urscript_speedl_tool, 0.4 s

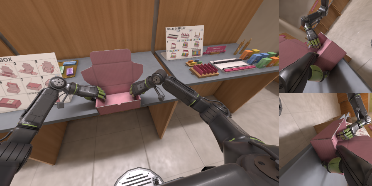R -10 485 468, -7 84 53, -95 11 -30, 3, tips 20 50 122, 20 68 124, 3 67 124, -13 65 121, -28 67 109. L -255 482 406, 15 96 24, -98 18 -11, 21, tips 16 -43 123, 21 -80 125, 4 -78 125, -13 -75 121, -27 -75 109. Base. Camera 1356, 0 71 70, 100 0 0

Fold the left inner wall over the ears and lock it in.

speedl(in_tool([0.000, 0.001, -0.001, 0.00, 0.00, 0.00]), a=5) # right
rq_move(254) # right
set_thumb([0.000, 0.000, 0.000]) # right
set_index([0.000, 0.000, 0.000]) # right
set_middle([0.000, 0.000, 0.000]) # right
set_ring([0.000, 0.000, 0.000]) # right
set_little([0.000, 0.000, 0.000]) # right
speedl(in_tool([-0.006, 0.002, -0.001, 0.07, -0.14, 0.02]), a=5) # left
rq_move(244) # left
set_thumb([-0.001, 0.003, 0.002]) # left
set_index([0.000, 0.000, 0.000]) # left
set_middle([0.000, 0.000, 0.000]) # left
set_ring([0.000, 0.000, 0.000]) # left
set_little([0.000, 0.000, 0.000]) # left
set_base([0.000, 0.000, 0.000])
